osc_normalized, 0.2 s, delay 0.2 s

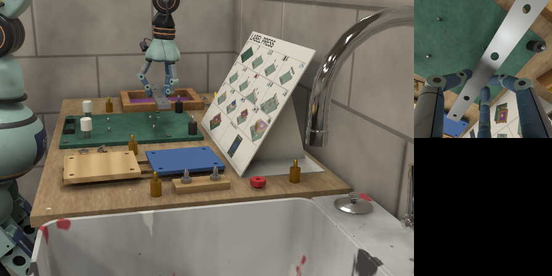R 395 -60 101, -8 1 -100, 100 2 -8, 28, tips 0 -30 146, 12 13 142, -13 13 143. Base. Camera 239 -1384 391, 20 93 -30, 98 -21 1

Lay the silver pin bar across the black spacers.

[0.153, -0.002, -0.039, 0.000, 0.000, 0.000, 0.81, 0.000, 0.000, 0.000, 0.009, 0.000, 0.001, 0.000, 0.000, 0.000, 0.000, 0.000, 0.000]
